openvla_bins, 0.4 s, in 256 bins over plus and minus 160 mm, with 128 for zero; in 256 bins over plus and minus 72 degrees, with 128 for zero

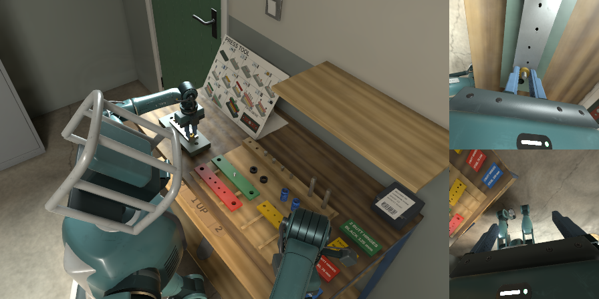R 136 278 736, 0 71 71, 14 70 -70, 110. L -137 -65 1472, 0 70 71, 81 -42 42, 21. Base. Camera 1055, 0 -70 -71

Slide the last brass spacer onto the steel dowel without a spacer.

128 128 128 128 128 128 255 128 128 128 128 128 128 76 128 128 128
